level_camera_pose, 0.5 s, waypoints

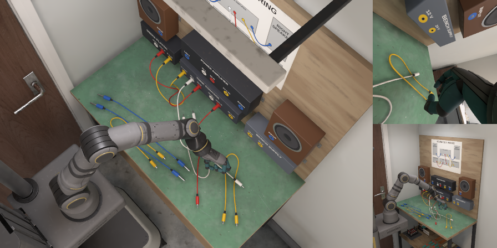R 103 1492 445, -1 93 -38, 95 -11 -30, 9, tips 14 24 90, 15 55 92, 5 36 62. Base. Camera 1593, 0 92 39, 100 0 0
R526873361499593462595489470009t500500500i500500500m500500500 B500500500

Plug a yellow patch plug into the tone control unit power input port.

R533883331488574434598499482009t500499500i500501500
